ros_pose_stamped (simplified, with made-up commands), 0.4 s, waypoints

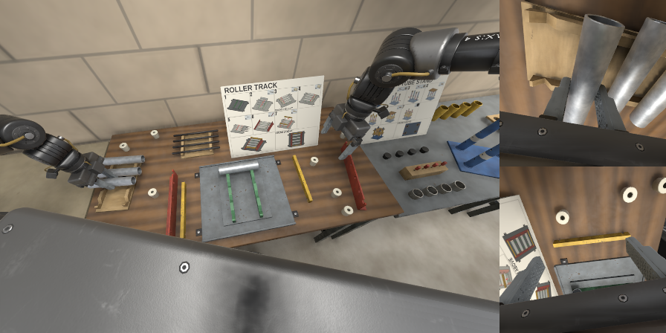R 561 -198 200, -4 8 -100, -90 -44 0, 110. L 334 589 65, 6 -20 -98, 96 27 0, 33. Base. Head 10 57. Camera 120 14 666, 53 10 -84, 18 -98 0
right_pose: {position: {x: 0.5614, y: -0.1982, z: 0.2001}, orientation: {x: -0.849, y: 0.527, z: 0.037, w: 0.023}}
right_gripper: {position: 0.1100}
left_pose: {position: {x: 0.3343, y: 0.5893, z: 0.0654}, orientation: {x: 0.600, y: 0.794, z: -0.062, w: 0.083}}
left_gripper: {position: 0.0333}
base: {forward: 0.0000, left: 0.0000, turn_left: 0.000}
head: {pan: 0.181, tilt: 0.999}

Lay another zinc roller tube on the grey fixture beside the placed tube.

right_pose: {position: {x: 0.5609, y: -0.1994, z: 0.2004}, orientation: {x: -0.849, y: 0.527, z: 0.037, w: 0.023}}
left_pose: {position: {x: 0.3630, y: 0.4526, z: 0.1069}, orientation: {x: 0.590, y: 0.800, z: -0.063, w: 0.085}}
left_gripper: {position: 0.0004}
